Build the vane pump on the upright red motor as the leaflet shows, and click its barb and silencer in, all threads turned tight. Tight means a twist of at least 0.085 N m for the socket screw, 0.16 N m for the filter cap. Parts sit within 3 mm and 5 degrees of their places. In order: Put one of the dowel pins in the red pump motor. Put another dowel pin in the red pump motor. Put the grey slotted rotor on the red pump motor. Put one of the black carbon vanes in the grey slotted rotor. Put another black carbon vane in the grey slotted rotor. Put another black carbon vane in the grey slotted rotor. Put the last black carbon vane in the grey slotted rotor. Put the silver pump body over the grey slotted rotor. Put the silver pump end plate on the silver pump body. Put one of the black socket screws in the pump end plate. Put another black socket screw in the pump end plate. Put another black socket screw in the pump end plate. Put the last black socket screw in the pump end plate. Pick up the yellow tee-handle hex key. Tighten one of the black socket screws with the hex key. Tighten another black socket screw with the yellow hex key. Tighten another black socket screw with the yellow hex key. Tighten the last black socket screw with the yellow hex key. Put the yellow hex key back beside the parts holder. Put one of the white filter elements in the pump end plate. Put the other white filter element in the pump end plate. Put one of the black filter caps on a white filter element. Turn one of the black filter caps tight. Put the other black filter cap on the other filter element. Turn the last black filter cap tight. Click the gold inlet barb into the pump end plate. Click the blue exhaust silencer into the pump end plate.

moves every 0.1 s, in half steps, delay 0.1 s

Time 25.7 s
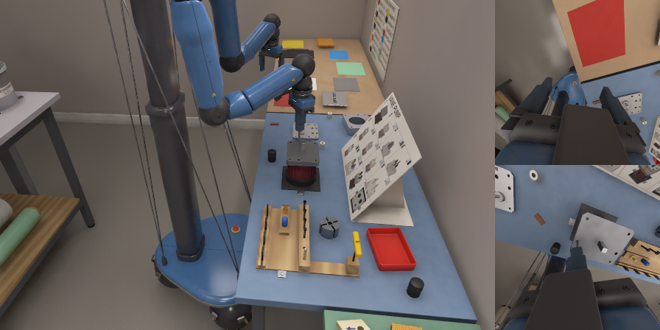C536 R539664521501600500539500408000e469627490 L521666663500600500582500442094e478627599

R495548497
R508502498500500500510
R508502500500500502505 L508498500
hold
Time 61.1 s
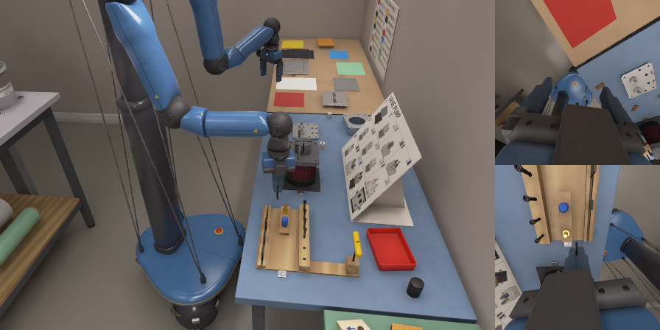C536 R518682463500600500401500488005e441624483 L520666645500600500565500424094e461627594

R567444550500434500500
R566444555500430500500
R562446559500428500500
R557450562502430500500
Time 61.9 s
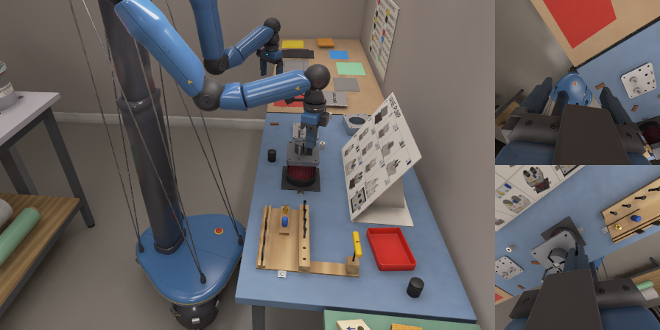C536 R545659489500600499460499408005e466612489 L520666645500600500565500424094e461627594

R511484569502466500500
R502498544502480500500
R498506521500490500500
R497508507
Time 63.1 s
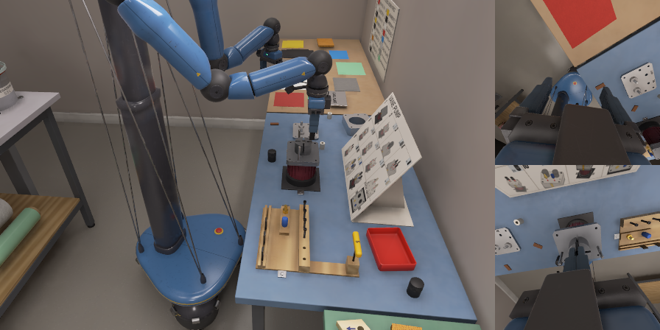C536 R548656505500600499488499401005e470609496 L520666645500600500565500424094e461627594

R504506499
R502504500
R500504500
R498506500
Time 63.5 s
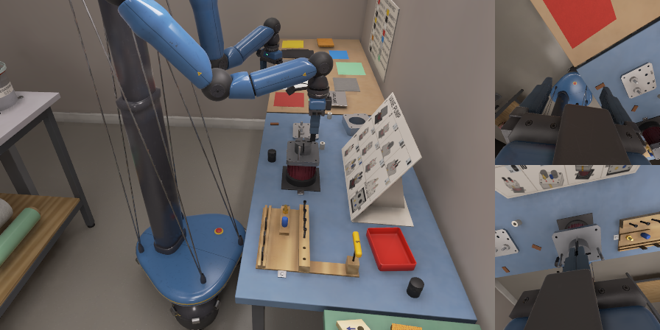C536 R549658505500600498488498401005e471609496 L520666645500600500565500424094e461627594

R498508500
R500508500
R500506500
hold
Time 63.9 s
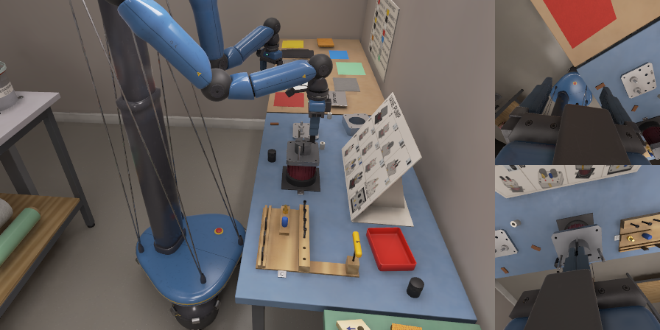C536 R549659505500600498488498401005e470609496 L520666645500600500565500424094e461627594

hold
hold
R500512498500500500509
R500526498
R498532500
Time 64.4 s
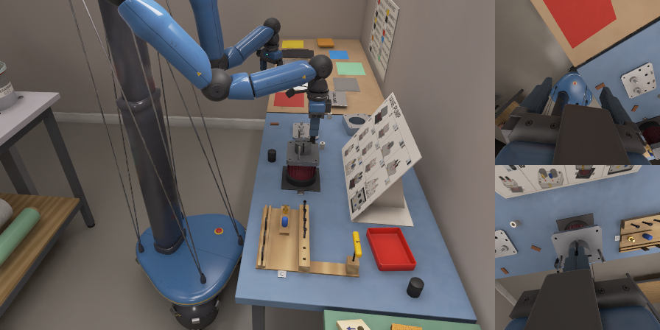C536 R549661505500600498488498401004e470609496 L520666645500600500565500424094e461627594

R500530500
R500520500
R500508500498500502500
R500502500
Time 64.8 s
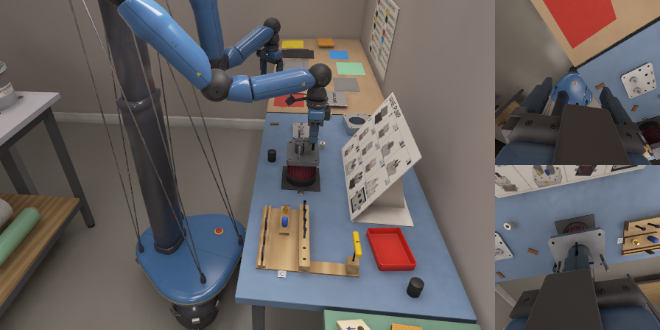C536 R549667505499600498488498401005e470609496 L520666645500600500565500424094e461627594

R500502500500500502500
hold
hold
R500502500500500500510
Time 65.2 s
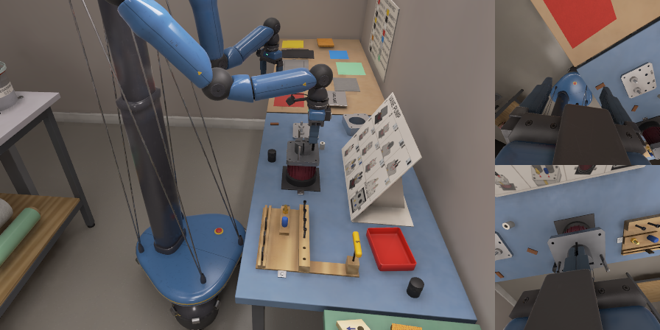C536 R549667505498600497488497401005e471608496 L520666645500600500565500424094e461627594

hold
hold
hold
hold
hold
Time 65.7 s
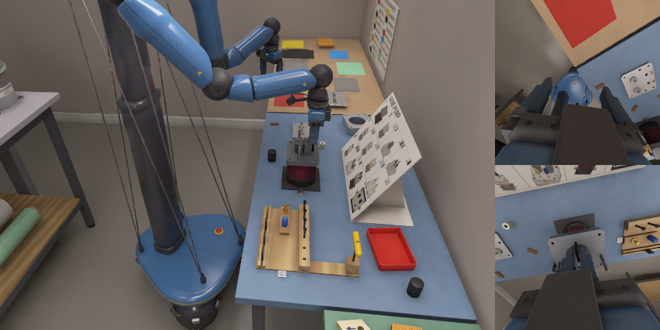C536 R549667505498600497488497401015e471608496 L520666645500600500565500424094e461627594

hold
hold
hold
R502488498500502500500
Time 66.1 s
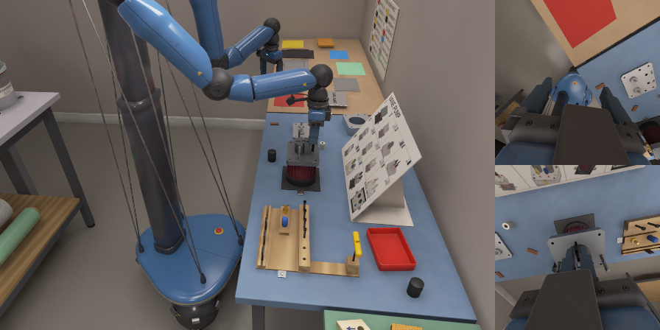C536 R549667505498600497488497401014e471608496 L520666645500600500565500424094e461627594

R500478490500506500508
R496476466500514498500
R488482439500524500500
R476494417502540500500
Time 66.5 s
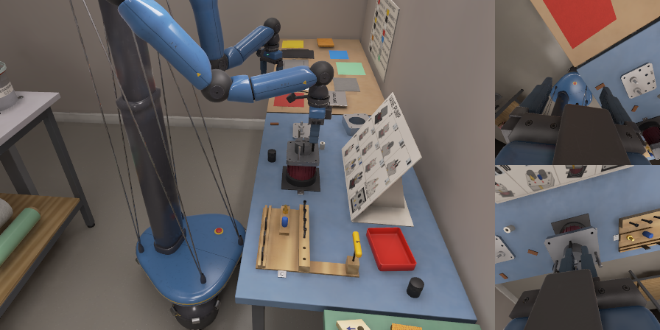C536 R549663500498600497480497402022e470609495 L520666645500600500565500424094e461627594

R461506406502550500500
R452516407500558498500
R446522413500564498500
R441528418500568500500
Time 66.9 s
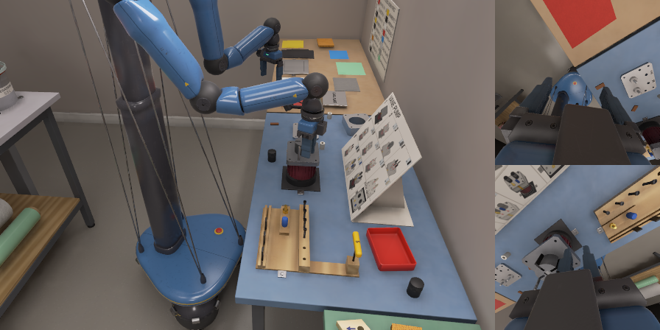C536 R540665480499600499443499418022e463614487 L520666644500600500565500424094e461627594

R438532420500570500500
R436536423498568500500
R437538425498568498500
R435540427500564498500
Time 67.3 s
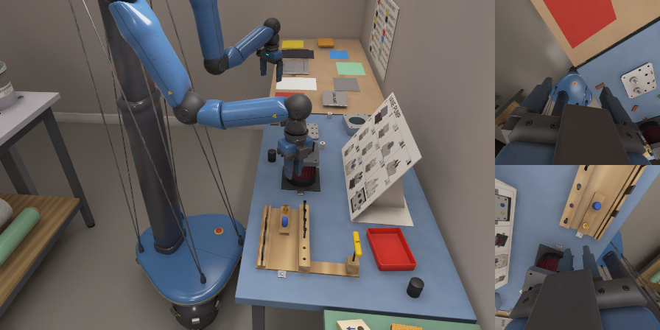C536 R526673462499600500409499459022e451620481 L520666645500600500565500424094e461627594

R432542432500560500500
R435542437498552500500
R438542445498542500500
R456534462498528500500
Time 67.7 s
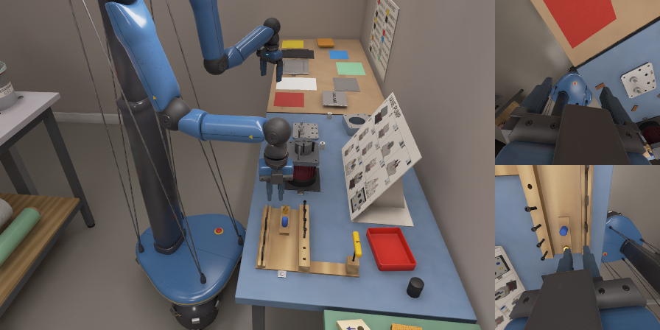C536 R511682447500600500400500501022e440624479 L520666645500600500565500424094e461627594

R473524477498516498500
R488514488
R495504497
R500500500
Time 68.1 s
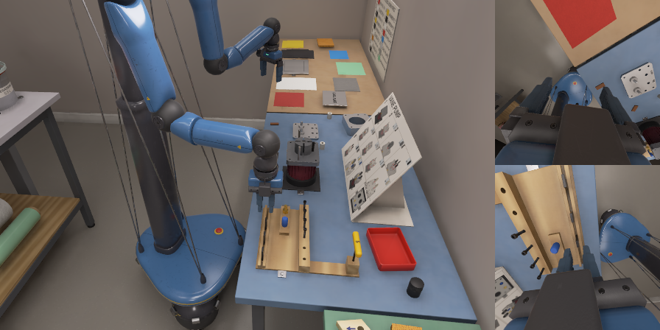C536 R506687442500600500401500512022e435625479 L520666645500600500565500424094e461627594

hold
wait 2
R500510500
R500524500
R500536502
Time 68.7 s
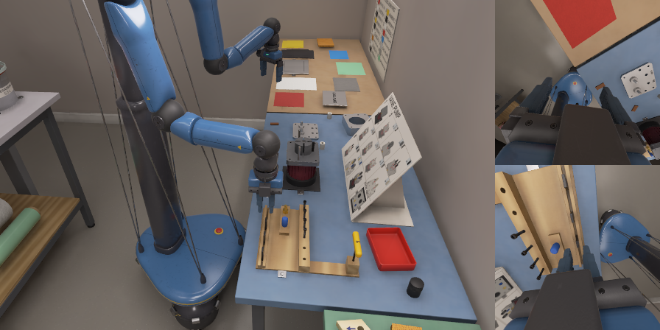C536 R506688442500600499401500512022e435625479 L520666645500600500565500424094e461627594

R500542502
R500536500
R500526500
R500514500
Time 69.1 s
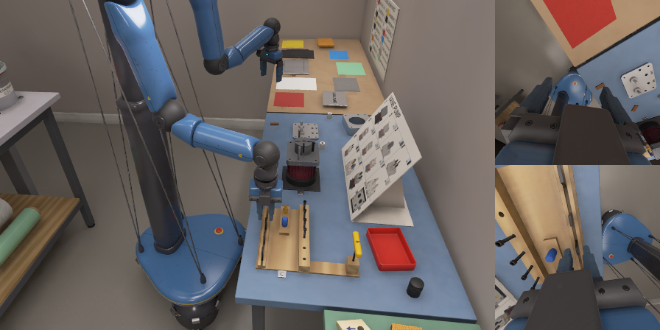C536 R506696442500600499401500512022e436625479 L520666645500600500565500424094e461627594

hold
hold
R498498500500500500484
hold
R500500500
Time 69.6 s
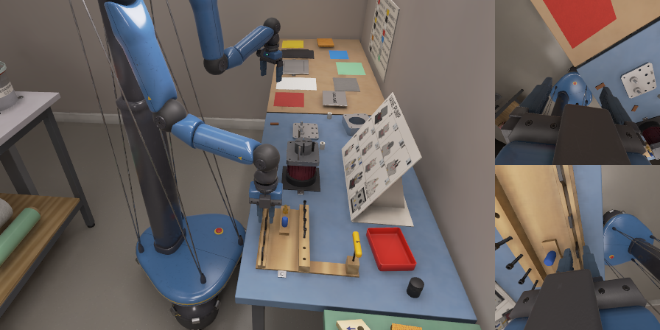C536 R506698442500600499401500512022e436625479 L520666645500600500565500424094e461627594

hold
hold
hold
hold
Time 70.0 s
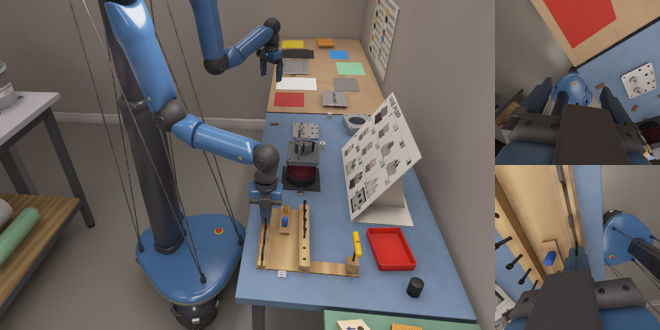C536 R506698442500600499401500512005e436625479 L520666645500600500565500424094e461627594

hold
R500480500
R500462502500498500500
R499460506500488500500
R499462515500474502500
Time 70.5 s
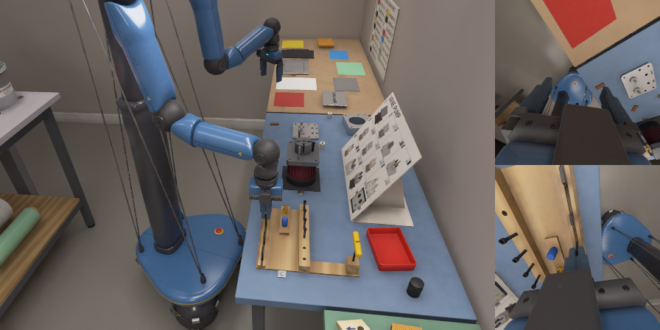C536 R506693443500600499401500510005e435625479 L520666645500600500565500424094e461627594

R501454536500450502500
R503444557502426500500
R508440572502410500500
R515438579500404500500
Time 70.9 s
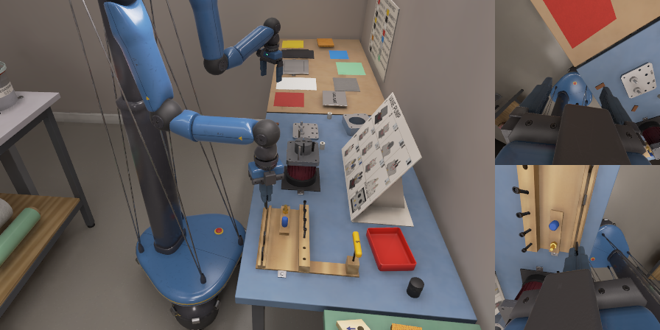C536 R507682452500600500406500466005e433626482 L520666645500600500565500424094e461627594

R524440581500400500500
R530442582500398502500
R536446583500398502500
R540450582502400500500
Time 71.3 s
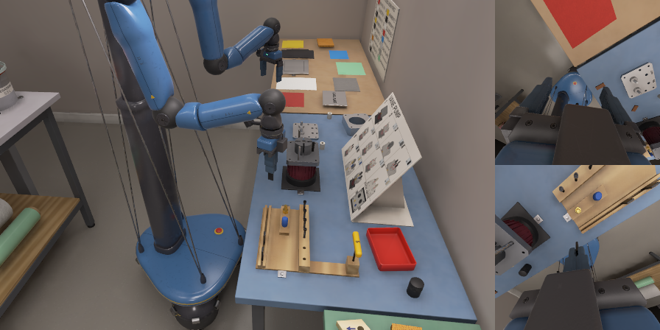C536 R512668470500600499457499410005e434625485 L520666645500600500565500424094e461627594

R544452581502400500500
R548454582500398500500
R552460582500400500500
R556464581502400500500
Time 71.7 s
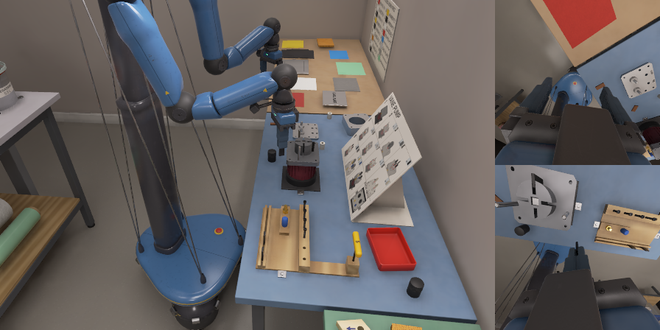C536 R522658489500600499534499406005e444623489 L520666645500600500565500424094e461627594

R560470578502398500500
R563478575500400500500
R560492566500412500500
R549504554500426500500
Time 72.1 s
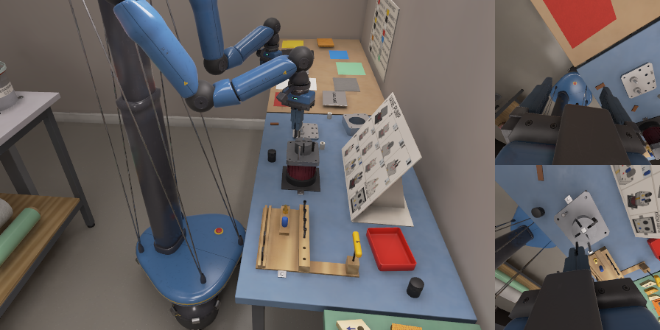C536 R536652506500600500589500455005e458617495 L520666645500600500565500424094e461627594

R531514533500448500500
R513520514502470500500
R503514504502486500500
R500506498
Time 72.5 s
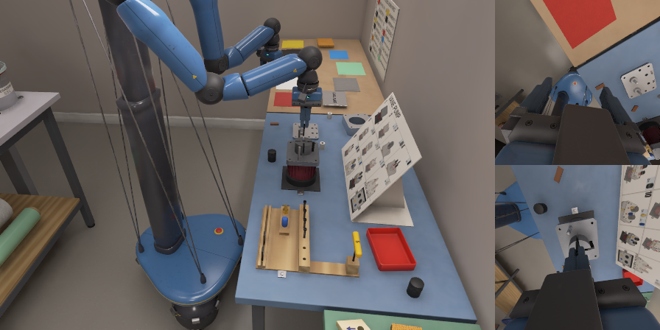C536 R542656513499600500599501489005e465613498 L520666645500600500565500424094e461627594

hold
R500502500
hold
hold
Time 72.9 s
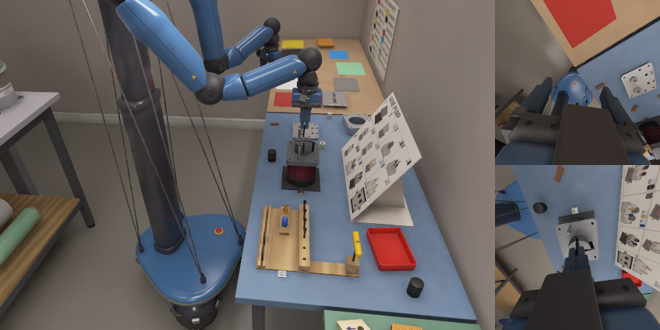C536 R542656512500600500599500489005e465613498 L520666645500600500565500424094e461627594

hold
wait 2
R498504500500500498500
R498510500500498498500
R500510500
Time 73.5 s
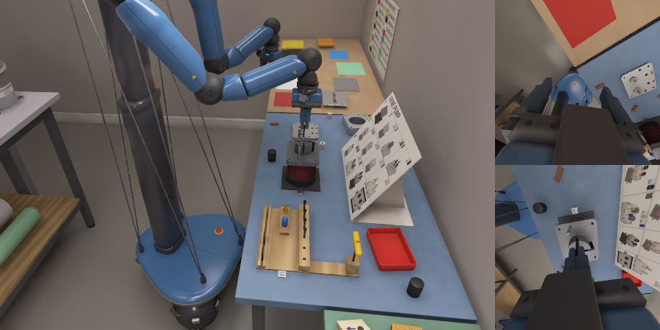C536 R542657513500600500599500489005e464613498 L520666645500600500565500424094e461627594

R500508500
R500508500
R500508500
R500504500
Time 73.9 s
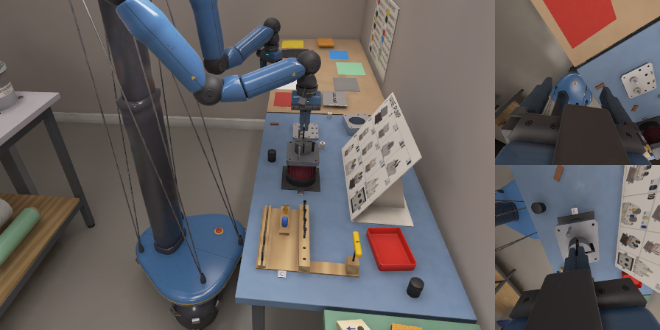C536 R542659513501600500599499490005e464613498 L520666645500600500565500424094e461627594

hold
hold
R500514500500500500496
R500528500
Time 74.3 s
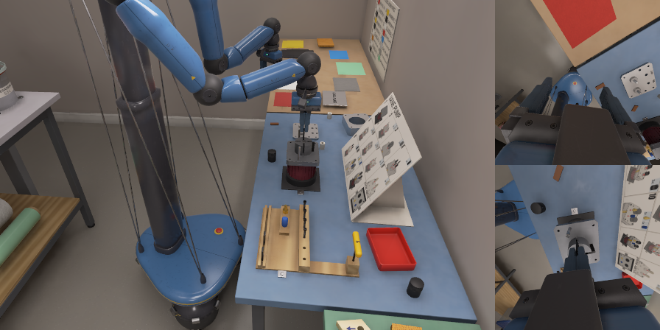C536 R542660513501600500599499490005e464613498 L520666645500600500565500424094e461627594

R498532500
R500528500500500498509
R500520500498502498500
R500508502496502501497
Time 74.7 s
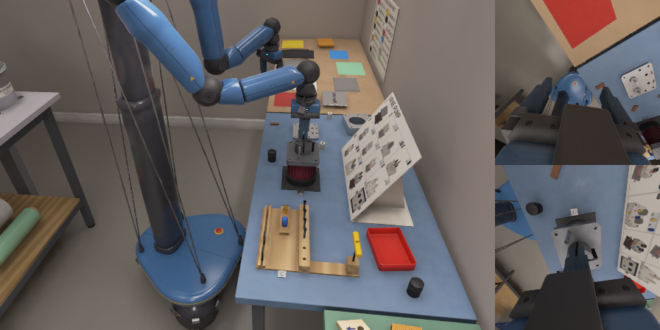C536 R542667513501600500599499490004e463614498 L520666645500600500565500424094e461627594

R500502502
hold
R500500498500500500509
hold
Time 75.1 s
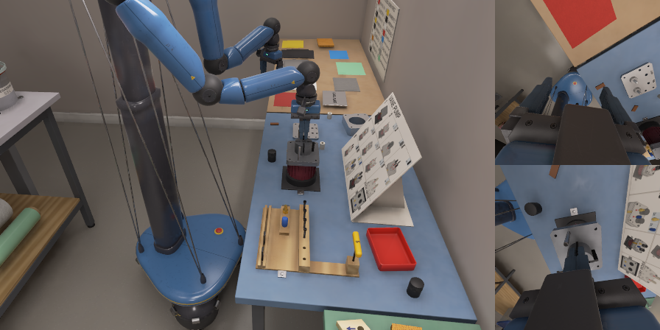C536 R542667513501600498599499489004e463613498 L520666645500600500565500424094e461627594

hold
hold
hold
R498500500
hold
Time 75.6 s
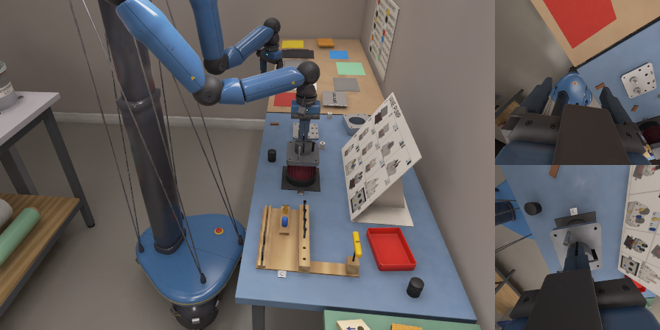C536 R542667513501600498599499489005e463614498 L520666645500600500565500424094e461627594

hold
hold
R500500500500500500511
hold
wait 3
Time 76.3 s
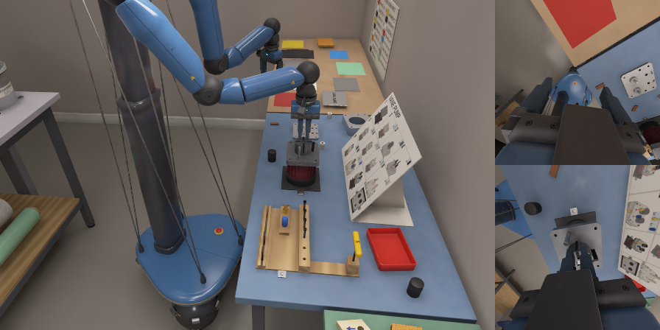C536 R542667513501600498599499489016e463614498 L520666645500600500565500424094e461627594

hold
hold
hold
hold
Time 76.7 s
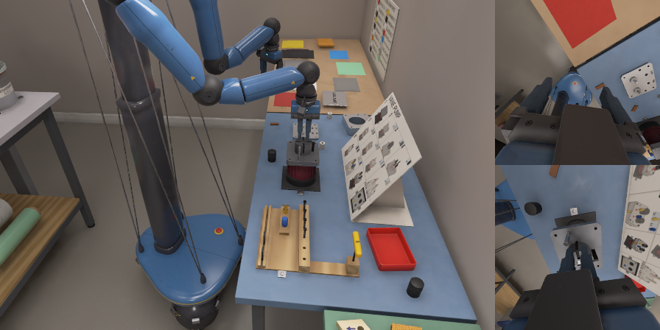C536 R542667513501600498599499489016e463614498 L520666645500600500565500424094e461627594

hold
hold
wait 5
R498486498500504500500
R494470491500510500506
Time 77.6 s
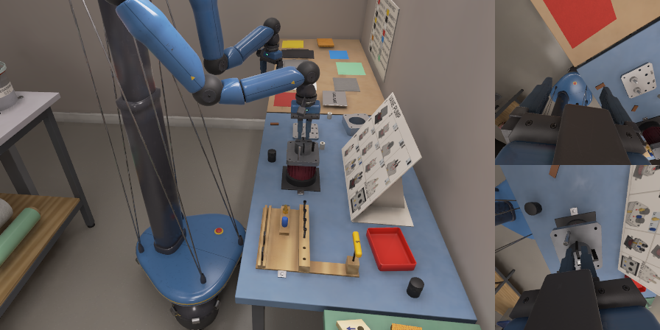C536 R542667513501600498599499489016e463614498 L520666645500600500565500424094e461627594

R486464470500526500500
R475466446500544500500
R465474425500562500500
R461486412500576500500
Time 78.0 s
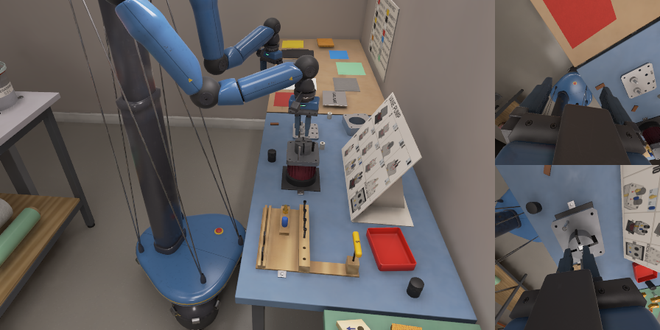C536 R539660506500600498595499469022e461615496 L520666645500600500565500424094e461627594

R458498406500586500500
R458508408500594500500
R461514412500600500500
R461520414500604500500
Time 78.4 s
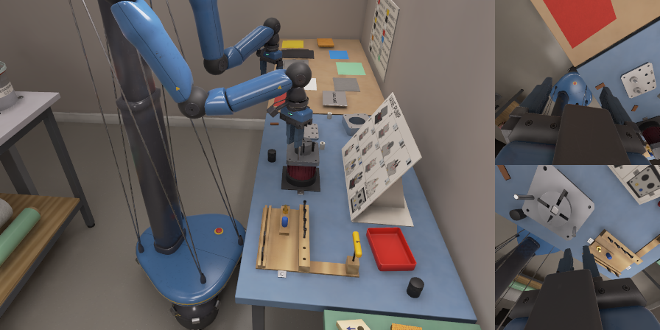C536 R530659486500600499557499418022e452620488 L520666645500600500565500424094e461627594

R461524416500604500500
R464526417500604500500
R464530419500604500500
R464534419500604500500
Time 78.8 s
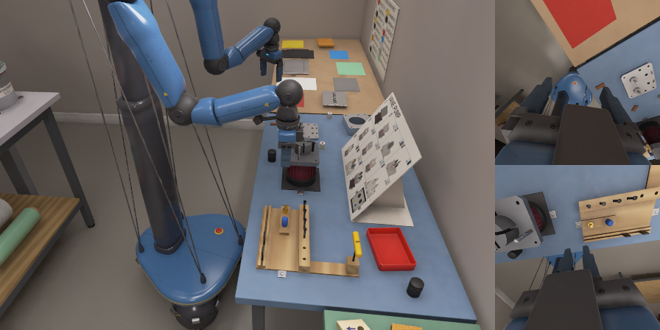C536 R521664467499600500480500402022e445622483 L520666645500600500565500424094e461627594

R464538417498602500500
R464540417498600500500
R464542417498596500500
R464546419498588500500
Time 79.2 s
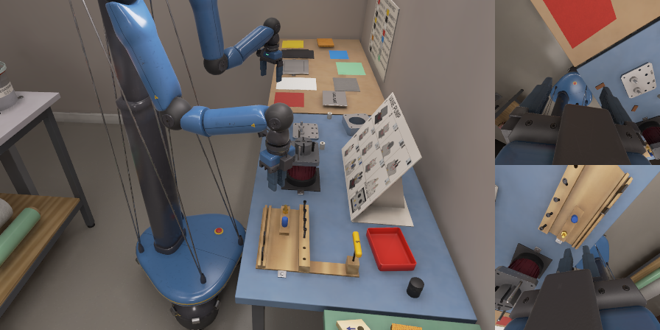C536 R513673448499600500416500446022e440623479 L520666645500600500565500424094e461627594

R467548425498574498500
R473546434498560498500
R481536453500540500500
R488522472500522500500
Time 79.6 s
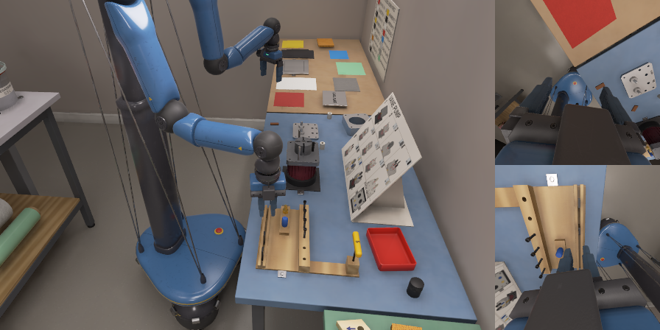C536 R506683431500600500400500502022e439623475 L520666645500600500565500424094e461627594

R493510487498510500500
R497504496
hold
hold
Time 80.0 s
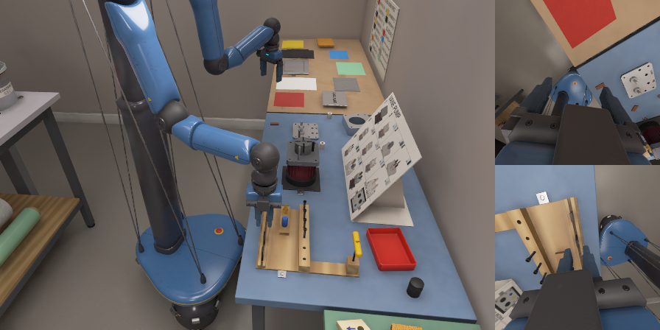C536 R504687427500600500401500512022e439623473 L520666645500600500565500424094e461627594

hold
R500510500
R500524500
R500536500
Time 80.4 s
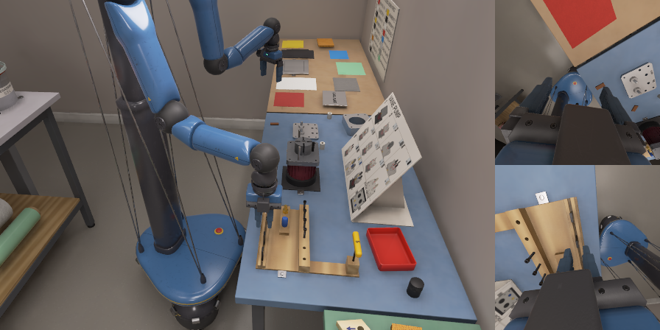C536 R504688428500600500401500512022e439623473 L520666645500600500565500424094e461627594

R500542500
R500536500
R500526500
R500514500
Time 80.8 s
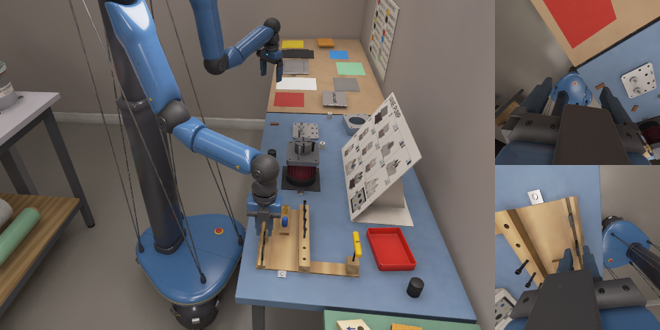C536 R504697427499600500401499512022e440623472 L520666645500600500565500424094e461627594

hold
hold
R500500502500500500484
hold
hold
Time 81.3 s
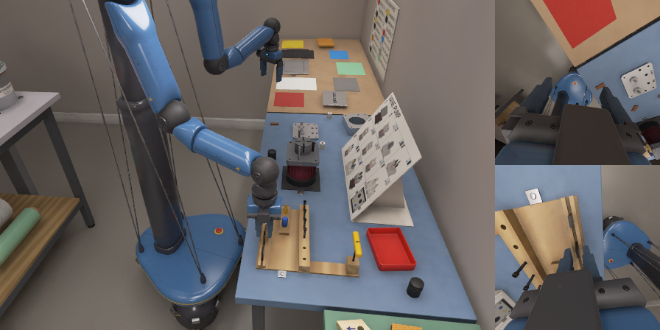C536 R504698428499600500401499512021e440622472 L520666645500600500565500424094e461627594

hold
hold
hold
R498480500
R500462500500498500496
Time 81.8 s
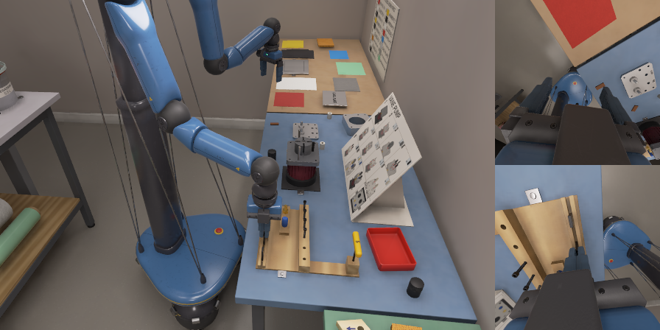C536 R504698428499600500401499512004e440622472 L520666645500600500565500424094e461627594

R505458505500488500500
R513460514500472500500
R530458531500446500508
R548456548502422500500
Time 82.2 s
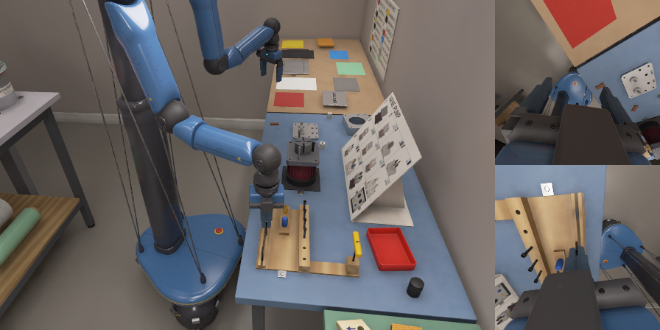C536 R506688430500600499400500495004e439623473 L520666645500600500565500424094e461627594

R559458562502410500500
R562458569500402500500
R563458571500400500500
R561460574502400500500
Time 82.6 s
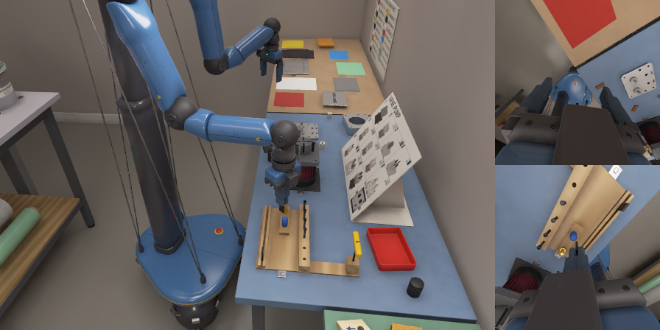C536 R520679444500600499428500431004e445622476 L520666645500600500565500424094e461627594

R558462577502400500500
R554464579500400500500
R552462580500400500500
R548460582500400500500
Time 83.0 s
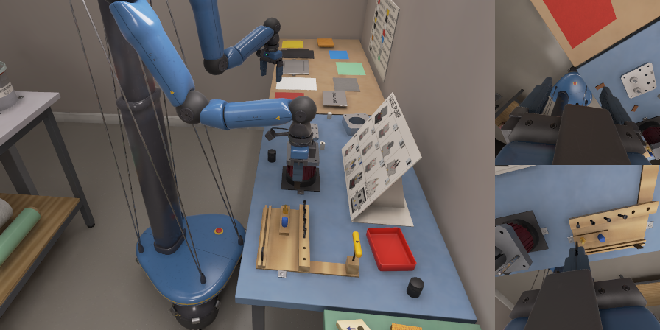C536 R532670461500600500497500400005e454619479 L520666645500600500565500424094e461627594

R543462585500400500500
R537462589502400500500
R530460590502400500500
R519462590500400500500
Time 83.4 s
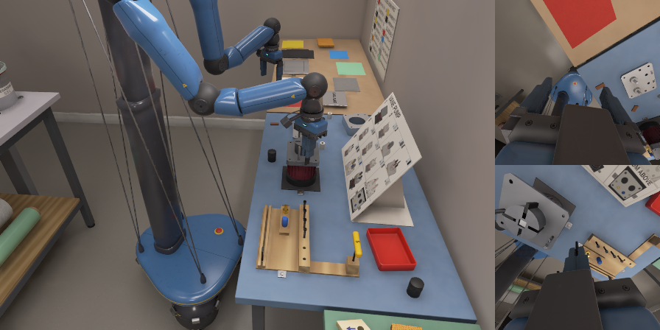C536 R542661481500600500568500426005e462615485 L520666645500600500565500424094e461627594

R502468583500410500500
R491476571502424500500
R489490547502446500500
R490502522500470500500
